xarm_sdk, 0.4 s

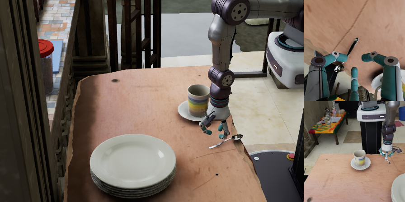R 330 126 40, -1 -1 -100, 42 -91 0, 33, tips 0 -23 111, 20 12 111, -20 12 111. Camera 631 1501 1056, -5 -84 -54, -100 6 0
arm.set_servo_cartesian([330.0, 125.8, 40.2, 179.9, 0.6, 24.6])
arm.set_gripper_position(238)
arm.move_thumb(0.0, -23.2, 110.7)
arm.move_index(20.4, 11.8, 111.0)
arm.move_middle(-20.4, 11.8, 111.0)

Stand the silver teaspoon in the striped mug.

arm.set_servo_cartesian([331.4, 127.0, 31.1, 180.0, 0.1, 24.2])
arm.set_gripper_position(217)
arm.move_thumb(0.0, -21.2, 110.7)
arm.move_index(18.4, 10.8, 110.0)
arm.move_middle(-18.4, 10.8, 110.0)
